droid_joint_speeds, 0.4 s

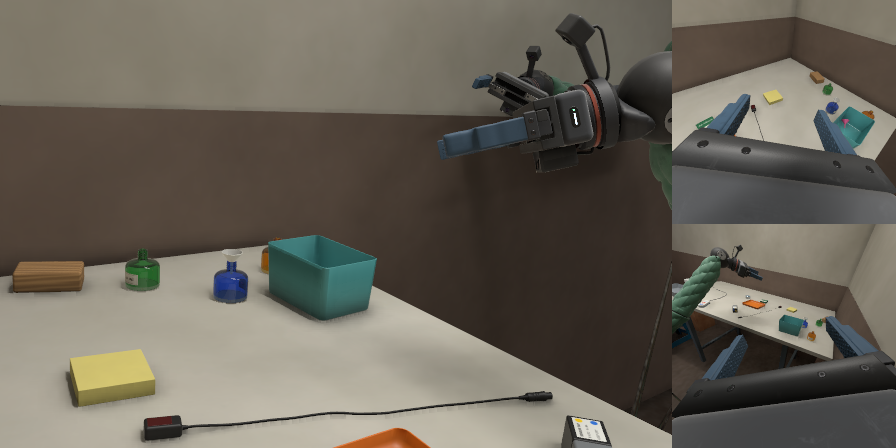R joints 2 58 -27 138 105 -22 105, 506 -115 306, 33 94 -7, 89 -28 36, 110. L joints -4 4 42 133 37 -66 148, 571 573 277, 94 15 -31, 10 -98 -16, 90. Torso joints 818. Camera 550 1240 352, 19 -95 -24, -97 -22 8

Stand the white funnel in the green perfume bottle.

[-0.01, 0.00, 0.00, 0.00, 0.00, 0.00, -0.01, 0.00, 0.37, -0.22, -0.32, -0.16, -0.72, -0.44, 0.15, 0.27, 0.001]
